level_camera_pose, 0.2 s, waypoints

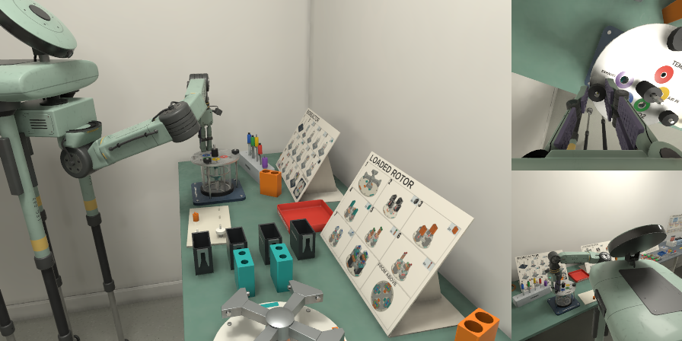R -217 447 1437, 0 100 0, 55 0 -84, 27. Base. Camera 624, -1 36 93, 100 3 0
R446612609500600500555500416027 B500500500

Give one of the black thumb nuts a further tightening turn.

R446612609500600500479500402017 B499500500
